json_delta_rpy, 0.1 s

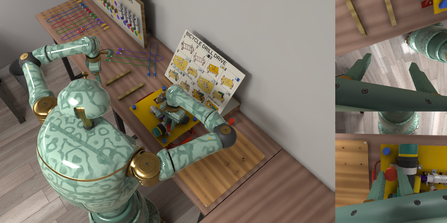R 368 -144 162, -21 1 -98, 10 100 -1, 25. L 407 302 226, 0 -1 -100, -78 -62 0, 81. Base. Camera -256 -516 1349, 48 29 -83, 52 -85 0

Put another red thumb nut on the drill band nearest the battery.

{"right": {"position": {"x": -0.5, "y": 0.3, "z": -1.7}, "grip": 0.14}}
